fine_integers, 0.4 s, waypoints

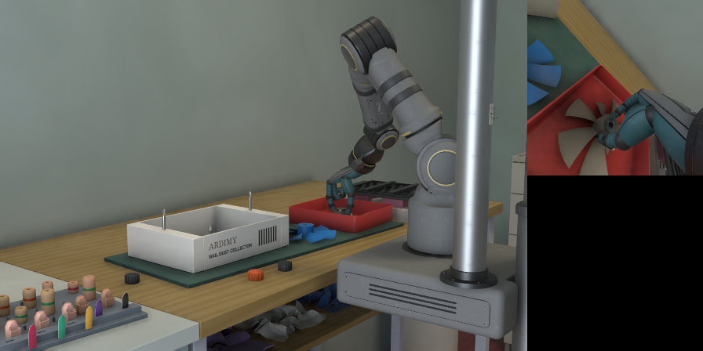R 414 -188 39, 0 0 -100, 100 -8 0, 19, tips 13 16 104, 12 57 105, 6 37 53. Base. Camera -517 1225 385, 63 -76 -15, -77 -63 -1
41399,-18846,3914,23061,21309,-48,1878,1285,1561,10428,1231,5666,10512,573,3733,5282,0,0,0

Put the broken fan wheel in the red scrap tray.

41368,-18803,3827,23142,21200,93,1731,1277,1462,10428,1229,5777,10516,576,3735,5273,-3,-1,1
